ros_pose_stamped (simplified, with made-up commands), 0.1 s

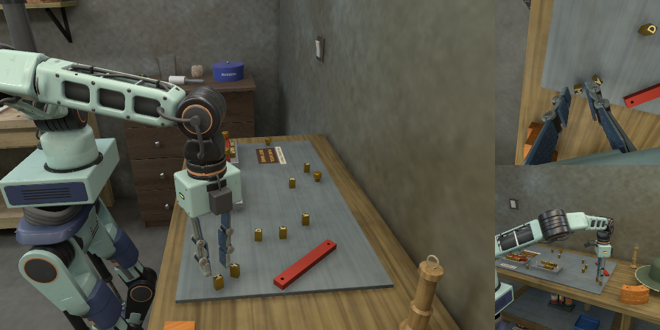R 421 -406 72, 0 0 -100, 87 49 0, 28. Base. Camera 460 -929 517, 5 90 -44, 100 -7 -3
pose: {position: {x: 0.4208, y: -0.4059, z: 0.0722}, orientation: {x: -0.503, y: -0.864, z: 0.000, w: 0.001}}
gripper: {position: 0.0280}
base: {forward: 0.0000, left: 0.0000, turn_left: 0.000}

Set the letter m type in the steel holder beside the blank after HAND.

pose: {position: {x: 0.4208, y: -0.4059, z: 0.0671}, orientation: {x: -0.504, y: -0.864, z: 0.000, w: 0.001}}
base: {forward: 0.0000, left: -0.0001, turn_left: 0.000}
